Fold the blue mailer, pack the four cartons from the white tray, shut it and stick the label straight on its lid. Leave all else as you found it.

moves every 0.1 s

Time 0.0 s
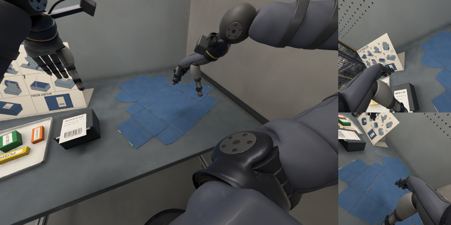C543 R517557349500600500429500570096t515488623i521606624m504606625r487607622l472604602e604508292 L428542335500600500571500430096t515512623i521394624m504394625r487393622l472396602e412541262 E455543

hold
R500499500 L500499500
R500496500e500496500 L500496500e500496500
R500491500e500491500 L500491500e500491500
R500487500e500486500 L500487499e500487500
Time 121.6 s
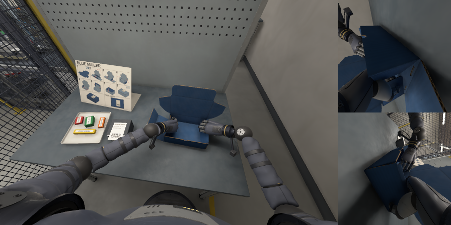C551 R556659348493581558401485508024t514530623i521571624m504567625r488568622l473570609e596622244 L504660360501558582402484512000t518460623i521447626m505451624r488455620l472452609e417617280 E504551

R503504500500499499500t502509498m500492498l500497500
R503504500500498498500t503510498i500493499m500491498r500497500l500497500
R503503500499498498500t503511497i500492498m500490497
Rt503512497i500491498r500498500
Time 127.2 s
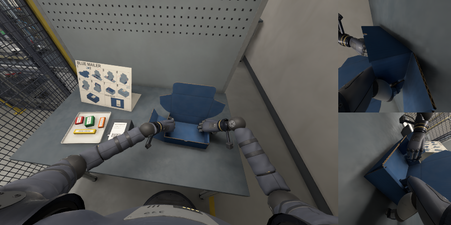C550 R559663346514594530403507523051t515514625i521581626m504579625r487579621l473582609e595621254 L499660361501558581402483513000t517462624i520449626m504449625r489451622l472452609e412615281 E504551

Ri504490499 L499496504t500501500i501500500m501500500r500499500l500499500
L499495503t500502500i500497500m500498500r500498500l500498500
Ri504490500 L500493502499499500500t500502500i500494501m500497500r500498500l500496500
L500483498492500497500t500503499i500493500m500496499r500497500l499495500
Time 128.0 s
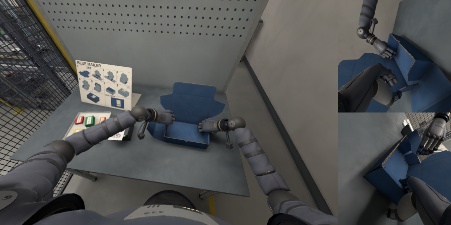C551 R559663347514594530403507524051t515514625i521580625m504579625r487579621l473582609e595621254 L497641354511583555402501518022t516473624i521436625m504436626r488438622l472437609e404603290 E504551

L484467499470499491500
L477472506470496491500
L472475511471494490500
L466481512473492489500
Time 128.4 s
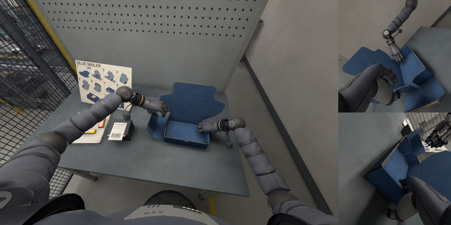C551 R559663347514594530403507524051t515514625i521580625m504579625r487579621l473582609e595621254 L485629355523596516403522506020t515471624i521436625m504436626r488435622l472433609e400595294 E504551

L461487511478488488500
Ri502489500 L455498509487482487500
L452511506496477487500
L464529504501479490500
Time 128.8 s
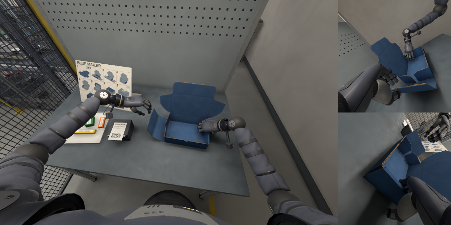C550 R559663347514594530403507523051t515514625i521580626m504579625r487579621l473582609e595621254 L466630358539591511412540475020t515471624i521436625m504436626r488435622l472433609e390595283 E504551

Ri503489499 L481545502502486494500
Ri503489499 L499554501501493497500
L510555501e518522495
Ri502496500 L513546500
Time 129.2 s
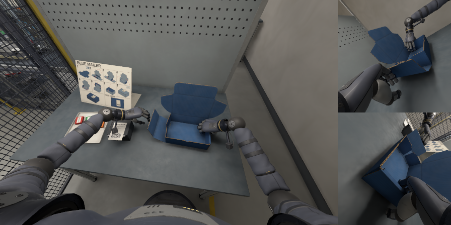C550 R559663346515594530403508523046t515514625i522570624m504579625r487579621l473582609e595621254 L465652357542589516417545468020t515471624i521436625m504436626r488435622l472433609e393604275 E504551

Ri502500501 L512533499
R505515498i502503502 L508518499
Ri502507503
Ri502510503
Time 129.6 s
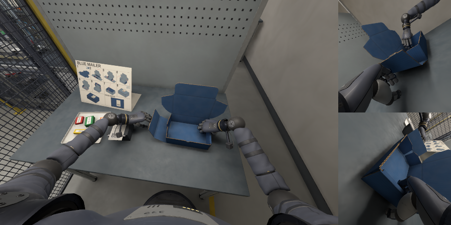C550 R559663346516594530403509523044t515514625i522567623m504579625r487579621l473582609e595621254 L467658357542589516416545468020t515471624i521436625m504436626r488435622l472433609e397608275 E504551

Ri502513503
Ri502516503
Ri501518503
Ri501520503 L501501503
Ri502522502 L501502503
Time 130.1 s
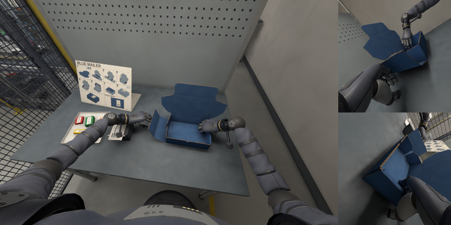C550 R560663346516594529403509523045t515514625i521569624m504579625r487579621l473582609e595620255 L467658357542589516416545468020t515471624i521436625m504436626r488435622l472433609e397608275 E504551

Ri502524502 L502502503
Ri502525501
Ri502526501
Ri502528501
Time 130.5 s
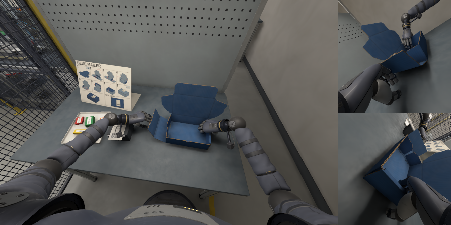C550 R560663346516594529403509523046t515514625i521571624m504579625r487579621l473582609e595620255 L467658357542590516416545468020t515471624i521436625m504436626r488435622l472433609e397608275 E504551

Ri502529500 L501502502499501500500t500507500i500493500m500492500r500492500l500492500
Ri503530500 L504502499500504498500t500516500i500484500m500484500r500486500l500485500
Ri503531499 L506499498502507496500t500519500i500481500m500485500r500481500l500484500
Ri503532499 L507493499504508494500i500487500m500487500r500488500l501489500
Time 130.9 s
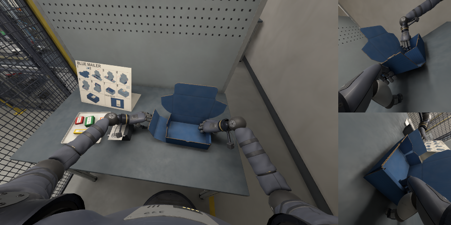C550 R560663346516594529403509523047t515514625i521573625m504579625r487579621l473582609e595620255 L469658356545588515416548474047t515484624i521422625m504423626r488422622l472420609e398609276 E504551

Ri503532498 L510487502505510493500r500493500
Ri503533498 L513484503507513492500l500497500
Ri503534498 L516482505508515491500
L519484504508515492500i500499500
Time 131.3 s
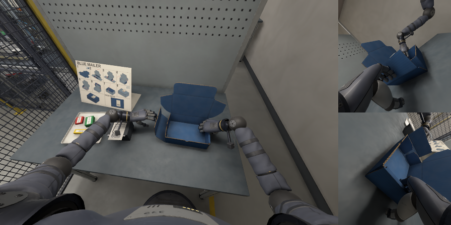C550 R560663346516594530403509523051t515514625i520580625m504579625r487579621l473582609e595620255 L475650356558580514420559495060t515491624i521417625m504416626r488415622l473414609e403611279 E504551

R498516500497500498500 L522485504509513495500
R498517499i505523497 L525487503509509498500
Ri505517497 L528490502508506499500e510500508
Ri505511498 L531495502508506499500i500498500e512500509
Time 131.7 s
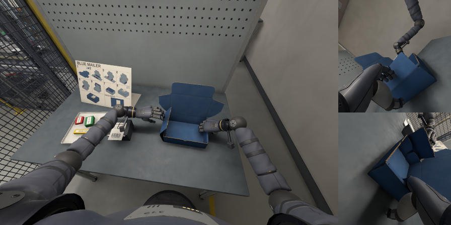C550 R560663346514594530403508523059t515514625i519596624m504579625r487579621l473582609e595620254 L486643356564575516423562516060t515491624i521417625m504416626r488415622l473414609e409611284 E504551

Ri505504500 L531501502509506501500
Ri506497501 L530507503509505503500
Ri506493502 L527512504509505505500
Ri506490502 L523517505509504507500
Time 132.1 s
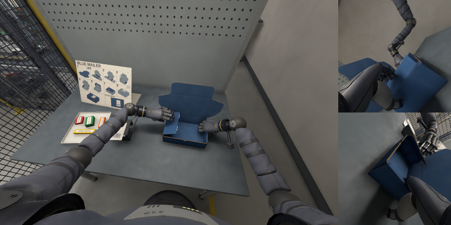C550 R560663346514594530403507523060t515514625i518598624m504579625r487579621l473582609e595620254 L499645356563575521423556531061t515491624i521415625m504416626r488415622l473414609e416612288 E504551

Ri506487503 L517516505507503506500
Ri506484503 L508510502
Ri505482502 L504505501i500501500
Ri505480501 Lt500495500i500502500m500501499r500506500l500505500
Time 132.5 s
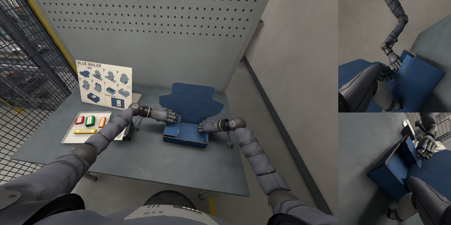C550 R560663347514594530403506523057t515514625i519593625m504579625r487579621l473582609e596621254 L503649357559577524421550537065t515494624i521414625m504416626r488415622l473414609e420612290 E504551

R505516497i505479500 L504503502t501491500i500504500m500502499
Ri505477500 Li500504500
Ri505477499 Lt501491500i500505500m500502500l500502500
Ri504479498 Li500506500m500502500r500502500l500502500
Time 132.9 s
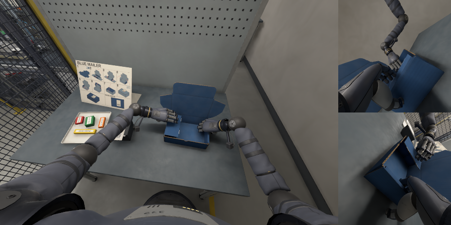C550 R559663346513594530403506523052t515514625i521583626m504579625r487579621l473582609e595621254 L503649357560577524421550536058t515489624i521415625m504418625r488421622l473419609e421612290 E504551

Ri503481498 Lt500496500m500502500l500502500
Li500505500m500502500r500502500l500502500
Ri501490500 Lt500499500i500504500r500502500l500502500
Ri502496501 Li500503500
